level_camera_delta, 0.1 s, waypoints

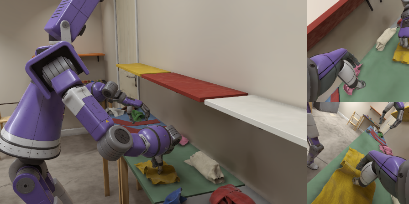R 8 589 1245, -1 100 3, -37 -3 93, 21, tips 16 28 124, 21 63 125, 4 66 125, -13 63 122. L -80 433 1521, 25 97 8, -97 24 3, 55, tips 15 -12 124, 21 -82 125, 4 -82 125, -13 -82 121. Base. Camera 605, 0 22 98, 100 2 0

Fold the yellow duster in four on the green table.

R501503496501499500494t499502500i500496500m500497499r500495500 L501500500500500500501t500500500i500500500m500500500 B500500500
